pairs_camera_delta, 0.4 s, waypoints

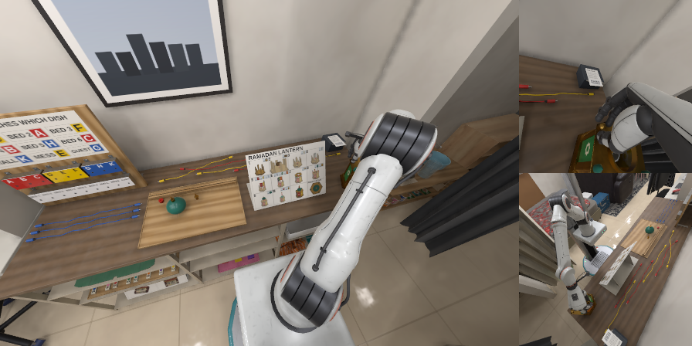R 514 -85 948, 0 66 75, 43 -68 60, 16, tips 17 46 176, 40 81 178, 7 85 177, -14 59 88, -31 59 79. Base. Head -15 48. Camera 1597, 0 -67 -74

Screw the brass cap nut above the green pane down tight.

position x=+0 y=+0 z=+0 grip=-16 thumb thumb_x=+2 thumb_y=+21 thumb_z=-4 index index_x=-5 index_y=-15 index_z=-3 middle middle_x=+6 middle_y=-9 middle_z=-3 ring ring_x=+0 ring_y=+0 ring_z=+0 little little_x=+0 little_y=+0 little_z=+0 | base forward=+0 left=+0 turn_left=+0.0 | head pan=-0.1 tilt=+0.0
